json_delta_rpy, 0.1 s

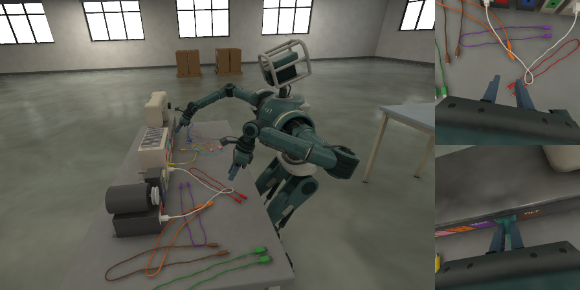R 626 -398 56, 61 0 -79, 0 -100 0, 12. L 359 370 169, 37 -6 -93, -18 -98 0, 33. Base. Camera 479 1109 672, -8 -89 -45, -99 11 -3

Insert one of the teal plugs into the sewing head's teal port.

{"right": {"grip": 0.00}}
